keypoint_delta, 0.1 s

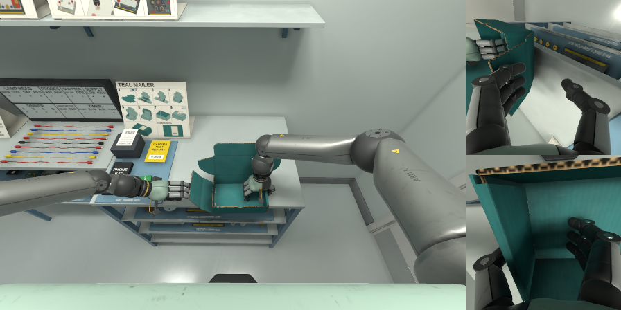R 112 768 379, 4 100 0, -100 4 -4, 76, tips 0 -47 145, 23 46 146, 0 46 146, -23 46 146. L -202 711 343, 69 70 18, -71 70 -1, 59, tips 0 39 145, 23 -36 147, 0 -37 146, -23 -37 147. Base. Head 0 52. Camera 1640, 0 79 61, 100 0 0

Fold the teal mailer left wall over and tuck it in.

R496510499513496501504503502t500499500i500504501m500504501r500505500 L500501501503496499497503500t500500500i500498500m500500500r500501500 B500500500
